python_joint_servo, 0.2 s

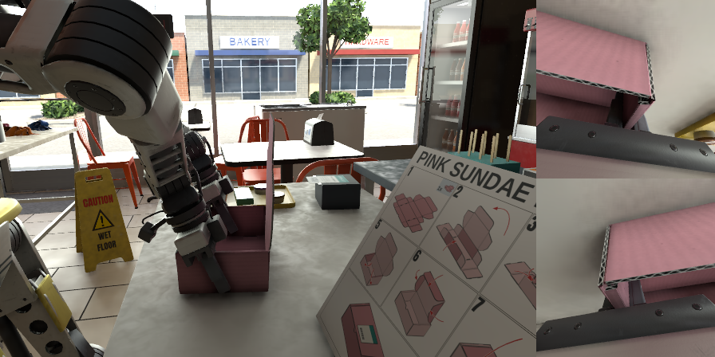R joints 83 24 -125 106 46 -63 111, 422 -109 19, 37 -8 -93, 15 99 -2, 10. L joints 60 38 -93 102 38 -64 68, 467 121 30, 42 -7 -91, 16 99 0, 10. Torso joints 449. Base. Camera 384 -688 357, 20 95 -25, 98 -21 -2
right.servo_j([1.451, 0.421, -2.183, 1.844, 0.809, -1.095, 1.932])
right.gripper.move(0.010)
left.servo_j([1.055, 0.655, -1.618, 1.784, 0.667, -1.118, 1.184])
left.gripper.move(0.010)
torso.move(0.449)
base.move(0.000, 0.000, 0.000)

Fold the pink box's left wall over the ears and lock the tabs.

right.servo_j([1.447, 0.420, -2.186, 1.844, 0.798, -1.088, 1.931])
right.gripper.move(0.008)
left.servo_j([1.024, 0.639, -1.626, 1.743, 0.637, -1.092, 1.198])
left.gripper.move(0.008)
